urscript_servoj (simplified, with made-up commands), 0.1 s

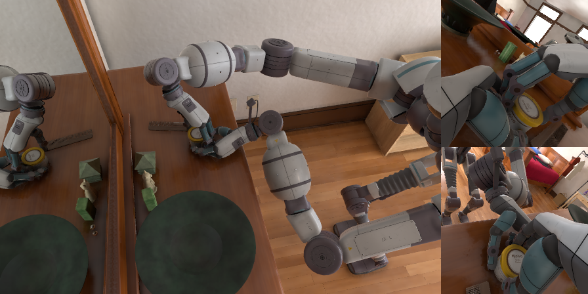R joints 125 32 -68 56 116 -112 -91, 845 -226 48, 0 1 -100, -60 80 0, 57, tips 21 20 153, 32 98 154, 4 96 154. L joints 95 3 -63 100 -11 -96 139, 839 -217 14, 74 -53 -42, -57 -82 3, 35, tips 22 -19 153, 24 -93 154, 9 -56 79. Torso joints 277. Camera 900 470 983, -11 -55 -83, -98 19 0
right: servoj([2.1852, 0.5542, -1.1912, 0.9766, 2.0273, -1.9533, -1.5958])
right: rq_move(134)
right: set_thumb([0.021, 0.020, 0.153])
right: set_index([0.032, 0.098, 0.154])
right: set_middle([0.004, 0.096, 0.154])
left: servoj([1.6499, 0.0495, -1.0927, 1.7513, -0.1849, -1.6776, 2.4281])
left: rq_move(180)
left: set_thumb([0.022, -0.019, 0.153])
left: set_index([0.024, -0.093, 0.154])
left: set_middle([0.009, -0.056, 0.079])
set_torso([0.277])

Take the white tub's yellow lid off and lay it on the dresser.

right: servoj([2.2370, 0.5239, -1.2990, 0.9264, 2.0687, -2.0110, -1.7442])
right: rq_move(165)
right: set_thumb([0.020, 0.056, 0.143])
right: set_index([0.029, 0.075, 0.150])
right: set_middle([0.007, 0.084, 0.151])
left: servoj([1.6512, 0.0535, -1.0938, 1.7507, -0.1718, -1.6641, 2.4155])
left: rq_move(211)
left: set_thumb([0.022, -0.059, 0.143])
left: set_index([0.028, -0.054, 0.142])
